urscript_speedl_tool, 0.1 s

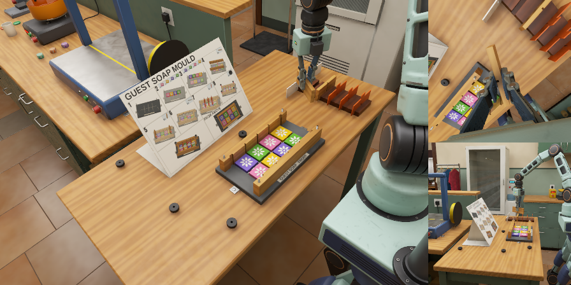R 243 616 872, 0 100 1, 98 -1 18, 11. Base. Camera 774, -7 70 71, 100 10 0

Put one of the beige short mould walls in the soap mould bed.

speedl(in_tool([-0.179, -0.177, 0.010, 0.02, -0.03, -1.15]), a=5)
rq_move(255)
set_base([0.000, 0.000, 0.00])
